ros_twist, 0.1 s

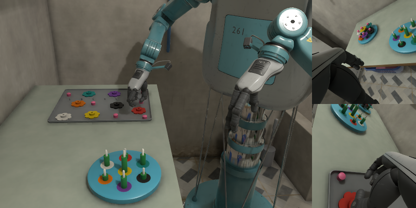R 310 -324 826, 1 1 -100, 99 17 1, 16, tips 17 25 106, 17 69 107, 6 43 73. L 388 132 990, 0 0 -100, -100 0 0, 96, tips 15 12 123, 21 -106 124, 4 -106 125. Base. Camera 931 357 1290, -65 -61 -44, -69 72 2

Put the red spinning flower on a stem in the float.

right_twist: {linear: {x: -0.062, y: -0.052, z: -0.059}, angular: {x: 0.00, y: 0.00, z: 0.00}}
right_gripper: {position: 0.019}
right_thumb: {thumb_x: 0.000, thumb_y: 0.000, thumb_z: 0.000}
right_index: {index_x: 0.000, index_y: 0.000, index_z: 0.000}
right_middle: {middle_x: 0.000, middle_y: 0.000, middle_z: 0.000}
left_twist: {linear: {x: 0.000, y: 0.000, z: 0.000}, angular: {x: 0.00, y: 0.00, z: 0.00}}
left_gripper: {position: 0.096}
left_thumb: {thumb_x: 0.000, thumb_y: 0.000, thumb_z: 0.000}
left_index: {index_x: 0.000, index_y: 0.000, index_z: 0.000}
left_middle: {middle_x: 0.000, middle_y: 0.000, middle_z: 0.000}
cmd_vel: {linear: {x: 0.000, y: 0.000}, angular: {z: 0.00}}
